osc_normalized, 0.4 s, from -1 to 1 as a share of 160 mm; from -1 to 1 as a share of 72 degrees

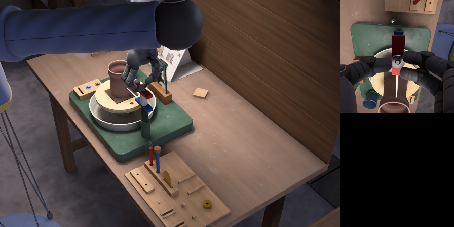R 603 -221 1054, 1 3 -100, -100 -2 -1, 14, tips 0 -20 159, 15 17 161, -15 15 160. Base. Camera -58 -1430 2106, 41 64 -65, 84 -54 0

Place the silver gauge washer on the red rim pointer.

[-0.003, 0.004, -0.103, 0.000, 0.000, 0.000, 1.00, 0.000, -0.010, 0.002, 0.000, -0.005, -0.005, 0.000, 0.006, -0.004, 0.000, 0.000, 0.000]
